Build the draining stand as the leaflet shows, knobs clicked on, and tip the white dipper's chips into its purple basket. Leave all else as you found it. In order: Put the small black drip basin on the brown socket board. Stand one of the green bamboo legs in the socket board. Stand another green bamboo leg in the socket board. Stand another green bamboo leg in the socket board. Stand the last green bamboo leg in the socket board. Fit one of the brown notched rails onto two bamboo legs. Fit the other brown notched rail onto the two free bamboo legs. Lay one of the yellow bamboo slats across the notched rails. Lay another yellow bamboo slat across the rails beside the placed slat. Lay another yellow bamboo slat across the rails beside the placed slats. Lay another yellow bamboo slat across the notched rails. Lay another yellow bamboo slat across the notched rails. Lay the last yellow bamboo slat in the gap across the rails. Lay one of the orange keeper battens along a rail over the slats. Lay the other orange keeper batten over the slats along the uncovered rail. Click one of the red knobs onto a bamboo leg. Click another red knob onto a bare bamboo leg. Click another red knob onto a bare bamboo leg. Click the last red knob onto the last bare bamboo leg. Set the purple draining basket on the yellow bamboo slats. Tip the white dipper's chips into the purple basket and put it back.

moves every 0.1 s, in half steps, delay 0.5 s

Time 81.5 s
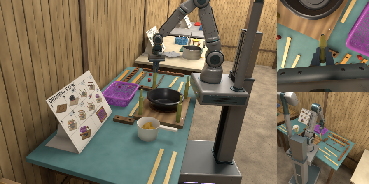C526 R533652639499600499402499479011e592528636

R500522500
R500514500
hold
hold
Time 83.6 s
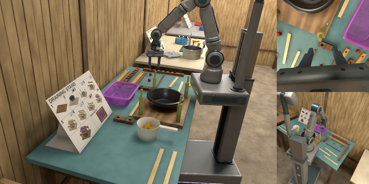C526 R528644650499600499401499485052e593528639

R449534603501516502500e447552554
R451534602500516500500e447556552
R451532602501516502500e451560553
R451534602501518502500e454564554
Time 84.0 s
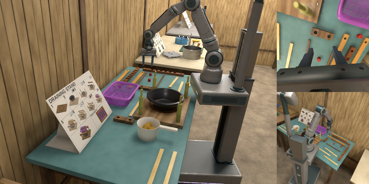C526 R517651671499600499400499496052e580535648

R451534602503518500500e454570554
R449534600502516499500
R449532600501516502500
R451532602501516502500
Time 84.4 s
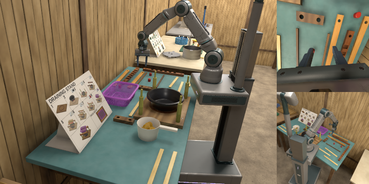C526 R506658692499600499400499508052e569547660

R452530595501516502500
R462526575501512502500
R474518552501508502500
R487508527501504502500
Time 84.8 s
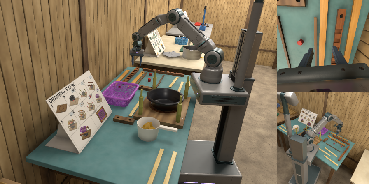C526 R496665713500600499402500520052e560563671

hold
hold
hold
hold
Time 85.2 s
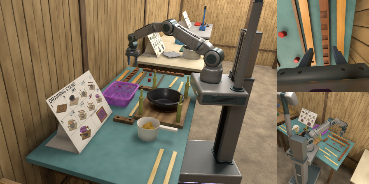C526 R488670729499600499404499529052e555580680

R497520500
R500542500
R500572500
R500586500500502500500
